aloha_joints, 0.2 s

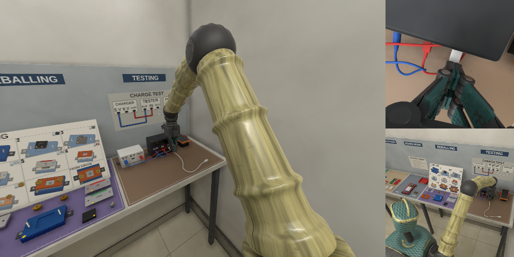R joints 143 8 -9 85 -1 -58 -13, 817 -386 59, -1 0 -100, 2 -100 0, 0. Torso joints 409. Base. Camera 125 -53 476, 77 -53 -36, -57 -82 0
[2.491, 0.139, -0.163, 1.490, -0.014, -1.004, -0.227, 0.00, 0.409, 0.000, 0.000, 0.000]

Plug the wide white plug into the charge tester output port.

[2.471, 0.139, -0.158, 1.459, -0.011, -1.003, -0.225, 0.00, 0.409, 0.000, 0.000, 0.000]
